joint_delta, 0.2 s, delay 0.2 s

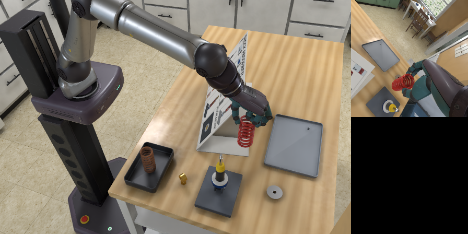R joints 15 35 5 67 17 48 -37, 689 -75 299, -4 -2 -100, 96 29 -5, 38, tips 15 21 124, 24 74 125, 6 73 125, -10 43 56, -22 42 51. Torso joints 748. Base. Camera 761 -677 930, -30 63 -71, 93 36 -7

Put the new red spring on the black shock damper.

R611449533537544565370485t501520495i498488498m500490497r500499500l500500500 B500500500
